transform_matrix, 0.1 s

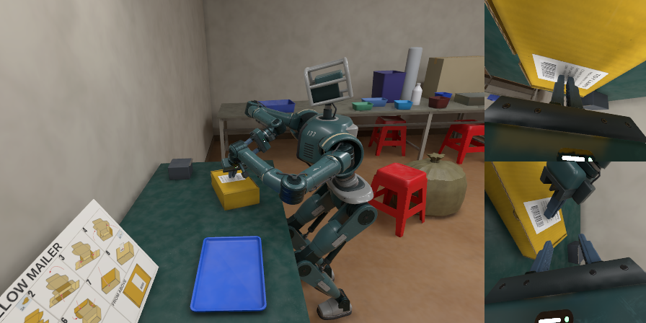R 419 -16 177, 84 20 -50, 49 12 87, 50. L 488 45 94, 13 -56 -82, 98 22 0, 6. Base. Camera 549 1241 672, -9 -92 -39, -99 11 -4
right matrix: -0.232 0.486 0.842 0.419 0.973 0.119 0.199 -0.016 -0.004 0.866 -0.501 0.177; gripper: 0.050
left matrix: -0.178 0.976 0.126 0.488 0.797 0.218 -0.564 0.045 -0.577 0.000 -0.816 0.094; gripper: 0.006
base: 0.000 0.000 0.000

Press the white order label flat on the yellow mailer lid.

right matrix: -0.232 0.487 0.842 0.419 0.973 0.120 0.199 -0.016 -0.004 0.865 -0.502 0.177
left matrix: -0.179 0.976 0.122 0.471 0.798 0.217 -0.562 0.041 -0.576 -0.004 -0.818 0.102; gripper: 0.008
